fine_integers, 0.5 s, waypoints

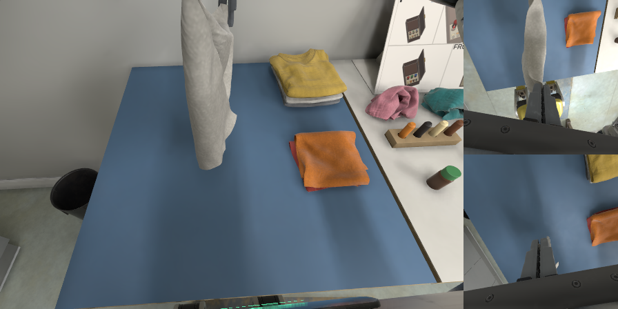R 559 -37 348, -2 6 -100, -9 -99 -6, 2. L 375 3 482, -12 -14 -98, -35 -92 17, 2. Base. Head -5 55. Camera 112 -6 546, 57 -5 -82, -9 -100 0
55889,-3659,34780,-30802,1346,408,201,37500,283,48206,29301,-5409,-1379,191,0,0,0,-880,9587

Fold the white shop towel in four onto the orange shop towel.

56151,-5371,37442,-31045,663,-2458,356,34778,-2570,44972,30372,-3258,210,0,-17,0,0,-880,9585
